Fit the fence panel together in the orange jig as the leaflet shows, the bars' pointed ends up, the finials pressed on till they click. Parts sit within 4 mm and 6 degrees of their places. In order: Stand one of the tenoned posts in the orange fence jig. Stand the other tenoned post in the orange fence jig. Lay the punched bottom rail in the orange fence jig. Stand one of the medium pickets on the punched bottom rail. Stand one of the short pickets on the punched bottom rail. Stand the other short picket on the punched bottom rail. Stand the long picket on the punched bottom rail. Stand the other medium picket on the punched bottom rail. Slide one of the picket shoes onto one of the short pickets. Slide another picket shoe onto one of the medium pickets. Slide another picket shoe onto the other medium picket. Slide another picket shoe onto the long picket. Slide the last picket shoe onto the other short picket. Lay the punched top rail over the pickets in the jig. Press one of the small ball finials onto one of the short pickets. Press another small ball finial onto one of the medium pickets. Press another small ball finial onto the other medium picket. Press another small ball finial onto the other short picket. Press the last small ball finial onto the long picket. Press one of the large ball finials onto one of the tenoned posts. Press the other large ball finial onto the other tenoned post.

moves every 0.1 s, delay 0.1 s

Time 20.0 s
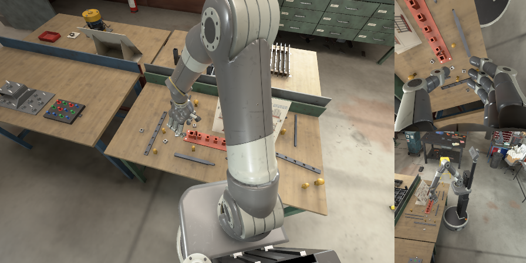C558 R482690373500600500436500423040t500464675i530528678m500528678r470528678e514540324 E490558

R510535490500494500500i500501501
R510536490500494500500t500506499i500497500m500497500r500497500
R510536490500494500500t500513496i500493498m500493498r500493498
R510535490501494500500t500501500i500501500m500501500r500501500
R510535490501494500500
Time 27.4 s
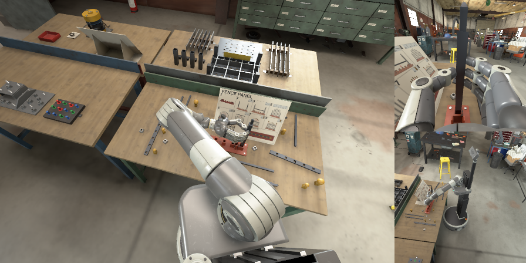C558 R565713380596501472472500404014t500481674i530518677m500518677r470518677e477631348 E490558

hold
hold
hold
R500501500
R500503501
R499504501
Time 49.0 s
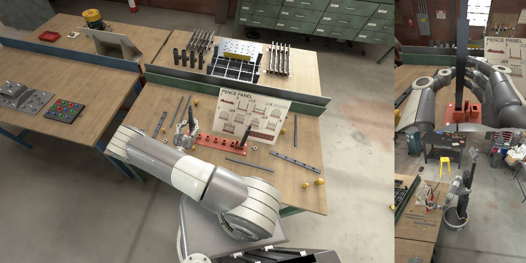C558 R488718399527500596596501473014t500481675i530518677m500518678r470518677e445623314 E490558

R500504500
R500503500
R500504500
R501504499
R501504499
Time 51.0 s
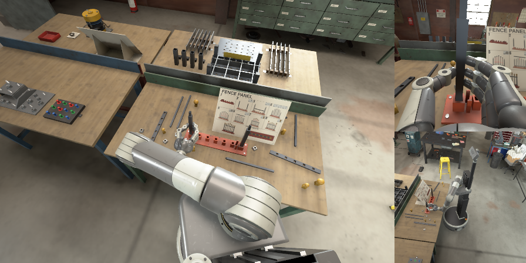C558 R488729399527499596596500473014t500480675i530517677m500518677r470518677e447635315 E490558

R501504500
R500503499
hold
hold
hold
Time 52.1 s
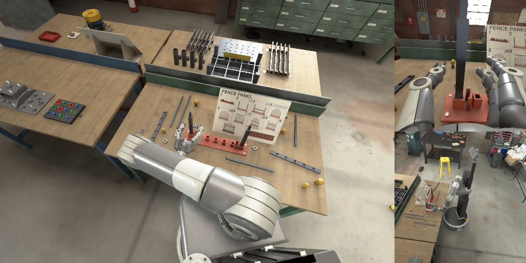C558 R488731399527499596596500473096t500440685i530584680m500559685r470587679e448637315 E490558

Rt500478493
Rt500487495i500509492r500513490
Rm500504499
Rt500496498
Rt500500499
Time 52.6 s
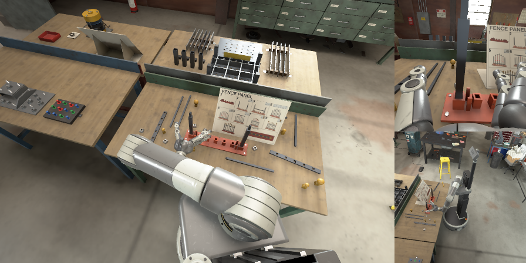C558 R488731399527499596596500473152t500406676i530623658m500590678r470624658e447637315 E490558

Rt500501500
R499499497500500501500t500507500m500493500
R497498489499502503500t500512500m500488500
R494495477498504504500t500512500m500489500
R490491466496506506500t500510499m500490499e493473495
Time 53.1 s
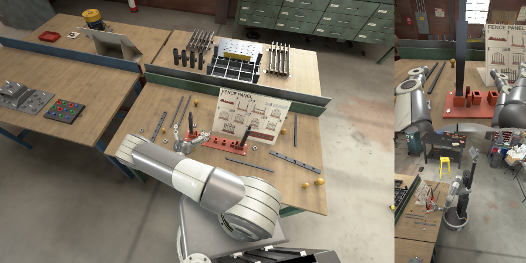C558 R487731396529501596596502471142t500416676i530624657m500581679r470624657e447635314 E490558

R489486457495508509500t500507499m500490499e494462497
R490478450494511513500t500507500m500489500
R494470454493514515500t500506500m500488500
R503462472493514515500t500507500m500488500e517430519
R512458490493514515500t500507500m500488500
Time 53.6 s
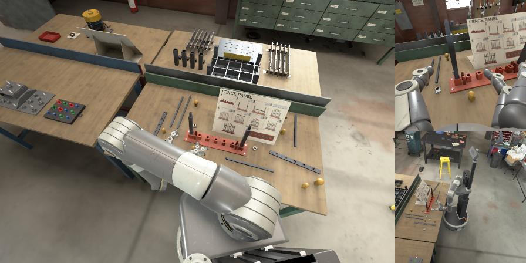C558 R483720372544520588586518453114t500427676i530624657m500565678r470624657e445612314 E490558

R520457507493513514500t500508500m500488500
R527456519494512513500t500508500m500488500
R534457525494512512500t500509500m500488496
R540459525493513513500t500509499m500488490e565436519
R547464521493513515500t500510500m500487484e571439513
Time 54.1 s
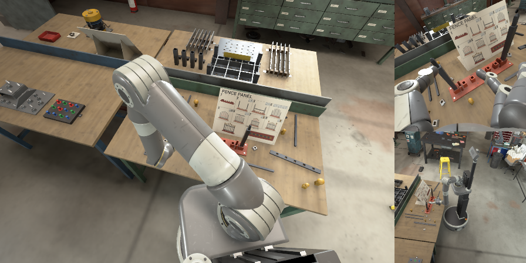C558 R496697378555542572567530432085t500437676i530624657m500546676r470624657e467573326 E490558

R555470516492514516500t500510500m500488486e573445504
R560478509492515516500t500510500m500489491e572453497
R563485504492514516500t500511494m500497497
R564491500492513515500t500512489m500496499
R565496498493512514500t500512485
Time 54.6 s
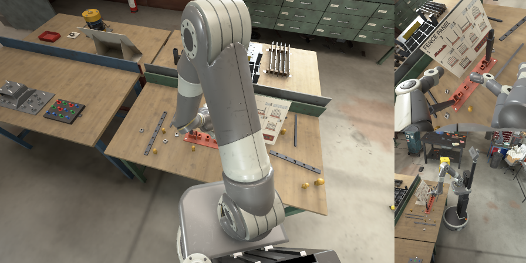C558 R528685384554568550536535413055t500452674i530624657m500530660r470624657e505545327 E490558

R565501496494511513500t500513486
R563505495494510512500t500510491
R563509494495509510500t500505499m500498500
R563513494496508509500t500500504i500496504m500490496r500498502
R562517494496507508500t500496502i500501500m500500501r500500499
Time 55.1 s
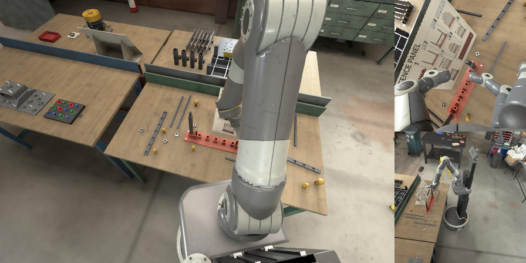C558 R563688381545583532510531405036t500468658i530624657m500527660r470624657e530537323 E490558

R561519495496506507500t500500499m500502501e538511510
R560522494497505506500t500503497r500502498
R559525493497504506500t500504498r500503497
R557528491497504506500r500503497
R555531488498504505500r500505496
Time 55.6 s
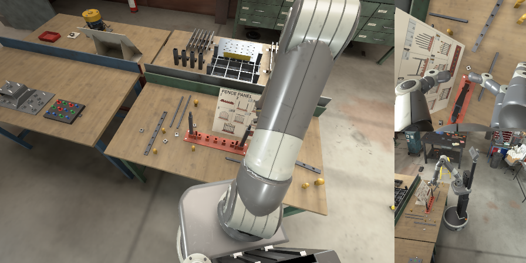C558 R596700377537590522497524403035t500469658i530623658m500527660r470621660e550544329 E490558

R553533486499504504500r500503497
R551534484499504504500
R549536483498503504500r500505496
R547537482498503504500r500505496
R546539482498504505500
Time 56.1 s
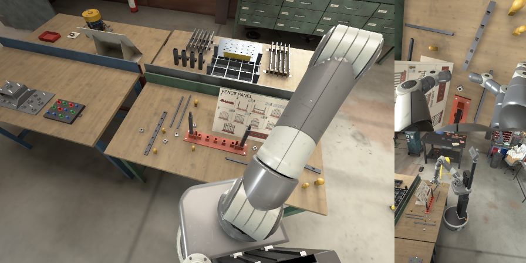C558 R624720368530594515488520403035t500469658i530623658m500528660r470621660e575560333 E490558

R545541481498506506500
R540541483497508508500
R533539488496509510500
R528536491495510511500
R521532493494511512500
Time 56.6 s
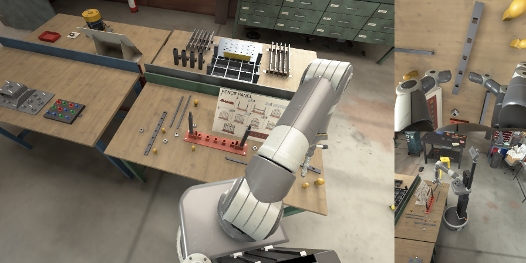C558 R646742359516599506472510405035t500469658i530623658m500528660r470625657e585586343 E490558

R513527496493511512500
R506520499494509510500
R501513500496506507500
R500506499499503504500
hold
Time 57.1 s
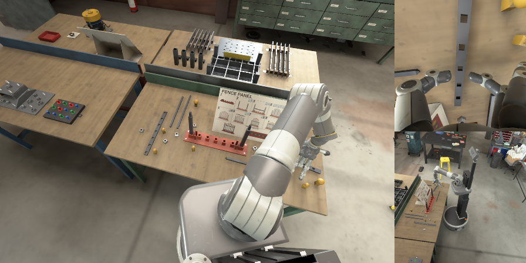C558 R650754357498600494456494410035t500469658i530623658m500528660r470625657e587610347 E490558

R500500500500500500500
hold
hold
R500505499
R499510498
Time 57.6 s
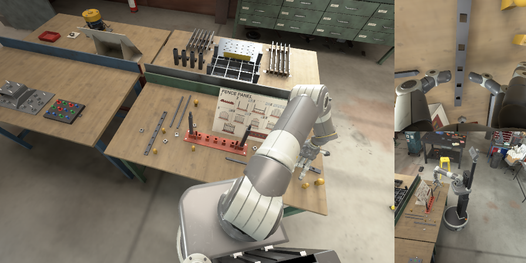C558 R650754357497600494456494411035t500469658i530623658m500528660r470625657e588611347 E490558

R499515498501501500500
R499517499
R499515499
R500511500
hold
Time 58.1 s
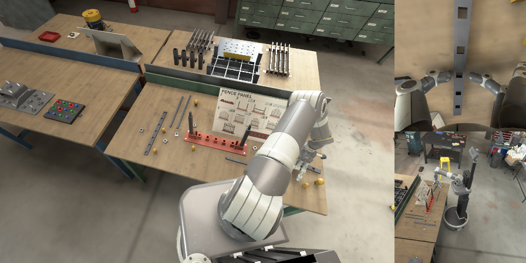C558 R650762356497600495455494411035t500469658i530623658m500528660r470625657e589617346 E490558

R500502500
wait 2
Rt500503501m500496500
Rt500504501m500495500
R499501499499500500500m500495500
R499501498t500503501m500495500
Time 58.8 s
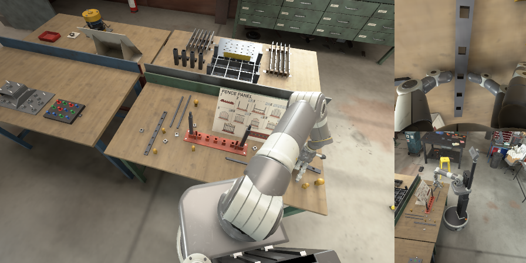C558 R650763357497600496455495411029t500472657i530623658m500525660r470625657e590618346 E490558

Rt500503501m500495500
Rm500499500
Rt500503500m500501499
Rt500499500m500499499
Rt500504498i500499500m500489495r500497502
Rt500509495i500496503m500479490r500494505
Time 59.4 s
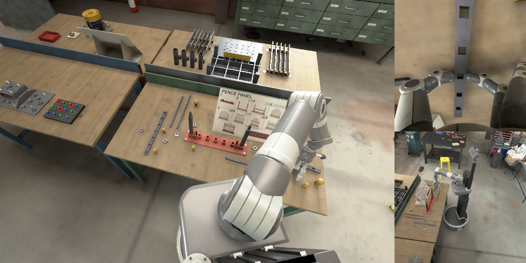C558 R650763356498600495455495411023t500476657i530623658m500522660r470625657e589618347 E490558

Rt500514493i500493506m500474485r500493506
Ri500493505m500477486r500492506
Rt500515493i500495504m500476487r500492506
Ri500495503r500492506
Ri500493504r500492505
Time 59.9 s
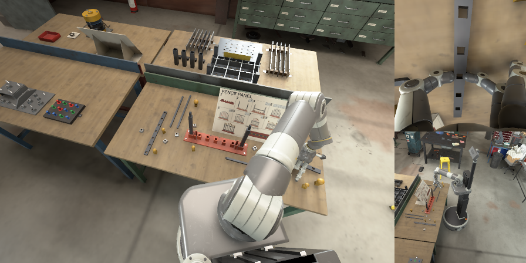C558 R650763356497600495455494411018t500477657i530613667m500518659r470614665e589618347 E490558

Ri500495504r500492505
R500499500i500492505r500492505
R500497500i500492505r500492505
R500496500i500495503r500492505
R500495501t500516491i500496502r500492504
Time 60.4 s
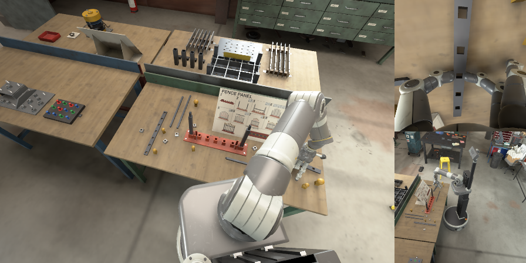C558 R650762356497600494455493411017t500477658i530606671m500517660r470605671e589618347 E490558

R500494501i500496502
R500493501e503492498
R501490500t500515491i500496502m500477485r500495502
R500486499
R494476498501502501500
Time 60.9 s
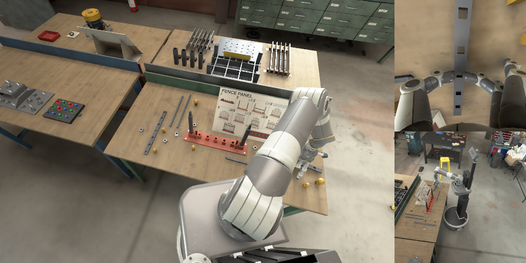C558 R650758356497600495455494411017t500477658i530600674m500518661r470597675e589614346 E490558

R487469495502503501500i500497501
R479463491502503501500
R470460488501503502500
R465460487501503502500i500497501
R463462487501503502500
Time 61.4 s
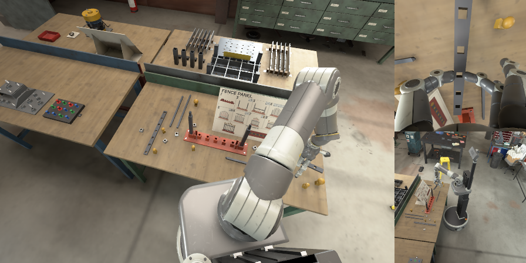C558 R639740352496600498450496413017t500477658i530597676m500518661r470595676e584594346 E490558

R461463487501503502500
R460464488501503502500e480456492
R458465491501503502500e478459491
R457467495501503502500e475462489
R455469498501503502500e473465488
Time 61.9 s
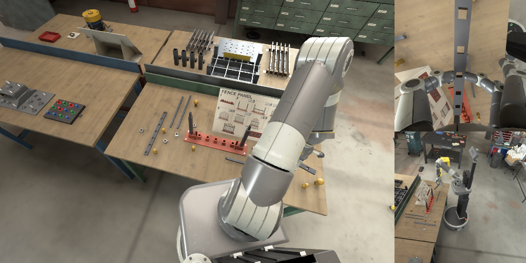C558 R617722346493600502445498416017t500478658i530594676m500518661r470595676e573570342 E490558

R454470500501504503500e471467488
R453472503501504503500e470471488
R453475506501504503500e469473487
R452476509502504502500e469475485
R452478511502504502500e470477484
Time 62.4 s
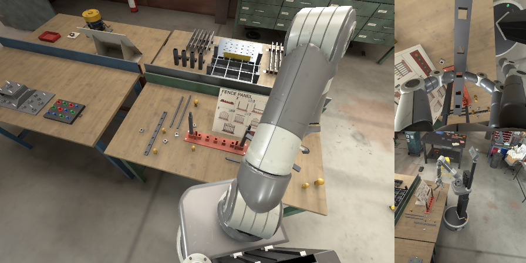C558 R591707348490599505439498421017t500478658i530594676m500518661r470595676e557551335 E490558

R451479513502504503500
R452481515502504503500
R452483518502504502500
R452485520502505502500
R453488523502505503500
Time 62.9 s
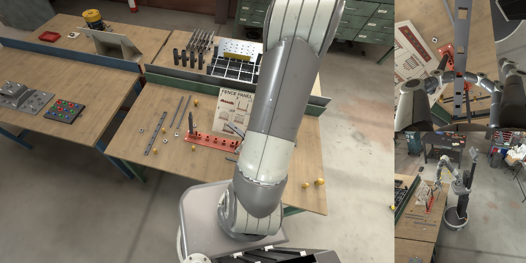C558 R565697357488599510433500426017t500478658i530594676m500518661r470595676e540540326 E490558

R455492526502504503500
R458498530502504503500
R460502535503504502500
R464508538503504502500
R468513539503504502500
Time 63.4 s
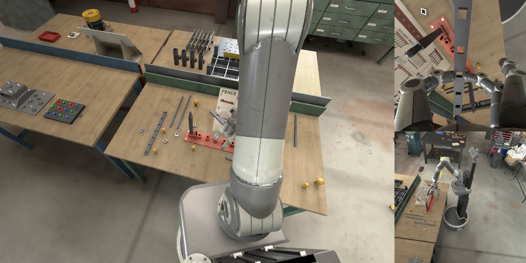C558 R541696373485598516427500432017t500478658i530594676m500518661r470595676e528539325 E490558

R473516537502504502500
R478516532502503502500
R486514522502502501500
R493512512502501501500
R498506504
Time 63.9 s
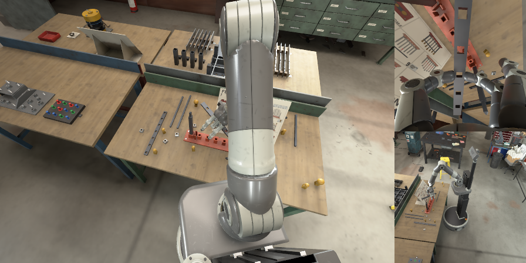C558 R529705390484597519423499437017t500477658i530594676m500517661r470595676e522549336 E490558

hold
hold
hold
R501502500500498500500
R501506500500494500500
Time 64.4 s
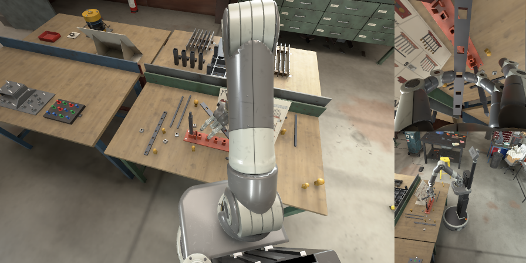C558 R528707391483596520423499436017t500477658i530594676m500518661r470595676e523550338 E490558

R501510500500491500500
R501512500500488500500
R501513500500487501500
R501514499499487501500
R501513499500487500500
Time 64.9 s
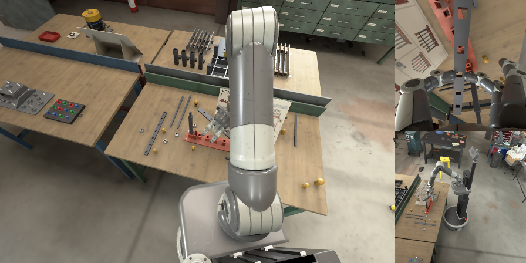C558 R528714391478596515437498422017t500477658i530594676m500517661r470595676e526556343 E490558

R501512500500487500500
R501511500500488500500
R501511500500490500500
R500511500500490500500
R500510499500490500500
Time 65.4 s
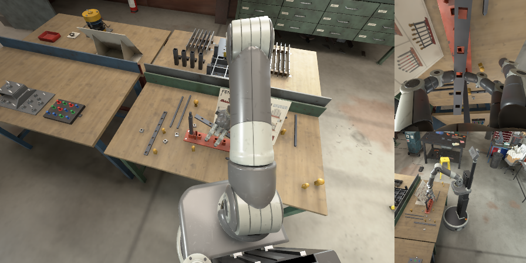C558 R529721391476596510456498410017t500477658i530594676m500517661r470595676e528563349 E490558

R501510500501490500500
R501511500500491500500e506512507
R501515500500493500500
R500518500500496500500
R500517500
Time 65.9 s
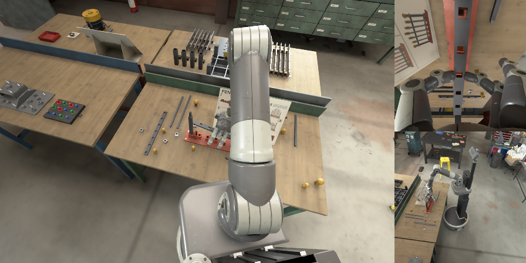C558 R529729390474596505472498404017t500477658i530594676m500517661r470595676e530570353 E490558

R500513500
R500506499
hold
hold
hold
R501499500
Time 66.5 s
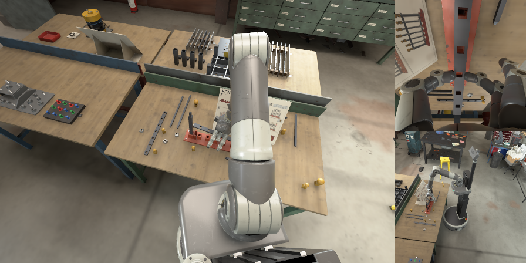C558 R529734390474596505472498404017t500477658i530594676m500517661r470595676e532575356 E490558

R501501500501499500500
R500502500
R500503500
R500503500500500499500
R500503499
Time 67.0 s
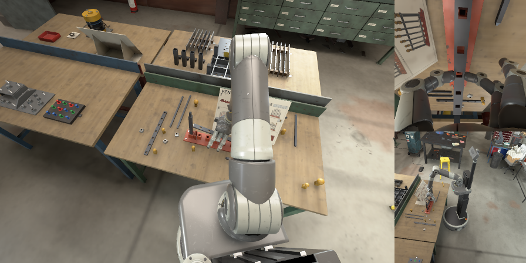C558 R529736391474596506473499404017t500477658i530594676m500517661r470595676e533576356 E490558

R500502499500500499500
R500502500500500498500
R500502500t500515489m500478486
R499503500499500499500
R500503500499500499500
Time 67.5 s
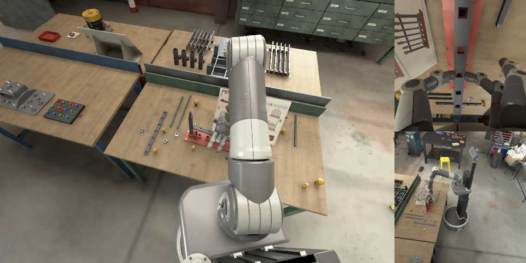C558 R529739391477597505473499404017t500478658i530594676m500518661r470595676e531578357 E490558

R500502500500500498500
R501502500500500497500
R500503500499500497500
R499503500499500497500
R499503500499500497500
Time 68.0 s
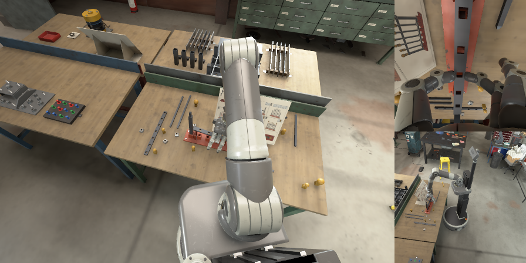C558 R529741391481598504473498404017t500478658i530594676m500518661r470595676e527580358 E490558

R500502500499500497500
R500503500500500497500
R500503500500499496500
R500503500499500496500
R500502500499500497500
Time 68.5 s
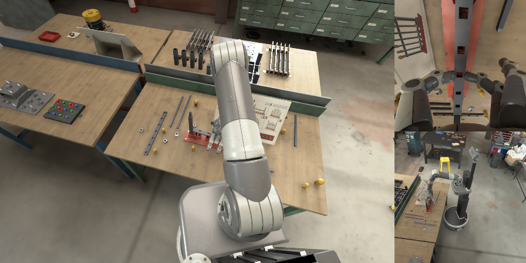C558 R529744391487599502473499404017t500478658i530594676m500518661r470595676e520582358 E490558

R500503500499500497500
R500503500499500497500
R500503500500499496500
R500503500500499496500
R500503500499500497500
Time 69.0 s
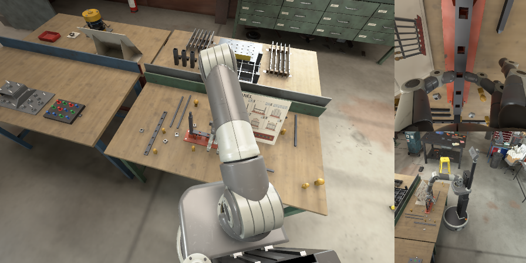C558 R529746391493600501473499404017t500478658i530594676m500518661r470595676e513586358 E490558

R500503500499500497500
R500503500499500497500
R500503500500500497500
R500503500500500498500
R500503500
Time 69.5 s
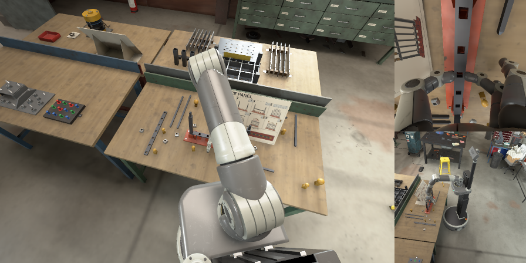C558 R529749391499600499473499404017t500478658i530594676m500518661r470595676e506589358 E490558

hold
hold
R500499500
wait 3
R500498500
hold
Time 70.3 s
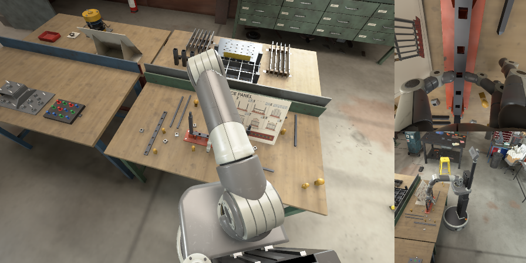C558 R528749391499600499473499404017t500478658i530594676m500518660r470595676e505590358 E490558

hold
hold
Rt500515491m500479487
R500500500t500507496m500489495
Rt500499500m500499500
Rt500498500m500502500
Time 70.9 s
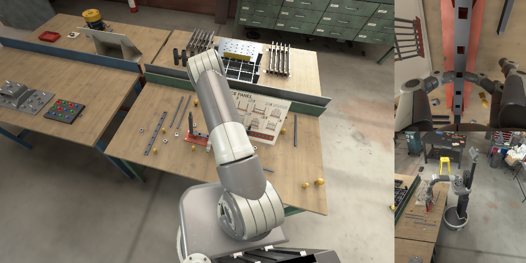C558 R528749391499600499473499404017t500477658i530594676m500518661r470595676e505590358 E490558

Rt500497500m500503500
Rt500495500m500505500
Rt500492500i500510495m500509500r500510495
Rt500495500i500519489r500519489
Ri500520489r500520488
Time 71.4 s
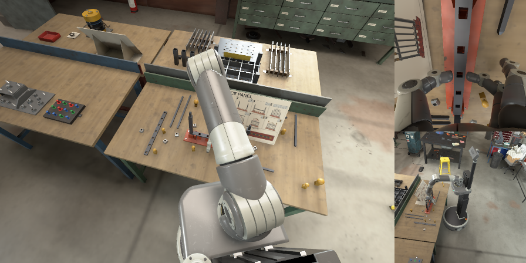C558 R528749391499600499473499404029t500472658i530599674m500524661r470600674e505590358 E490558

Ri500519487r500518488
Ri500513491r500512491
Ri500508493r500508494
Ri500505496r500504496
Rr500502498
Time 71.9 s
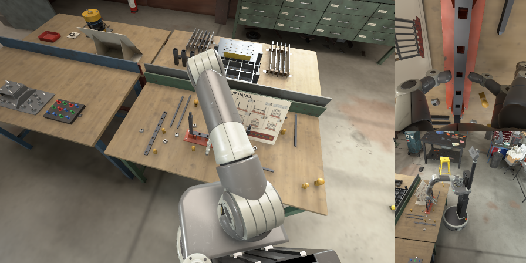C558 R528749391499600499473499404034t500470658i530622659m500528661r470623658e505590358 E490558

hold
Rr500505496
Rr500505496
Rt500501500m500498499
R500495499t500505500m500495499
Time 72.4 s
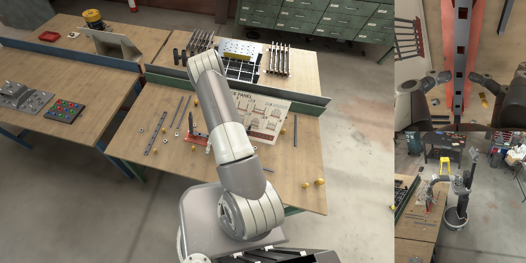C558 R528749391499600499473499404034t500470658i530624657m500528661r470623658e505590358 E490558

R501488498499500500500
R503481488t500502499m500496498r500499500
R506479472499500500500t500506497i500497503m500489495r500496503
R511486456498500501500t500500499i500500499m500497499r500500499
R516498446498500501500t500505498i500497502m500491497r500496503
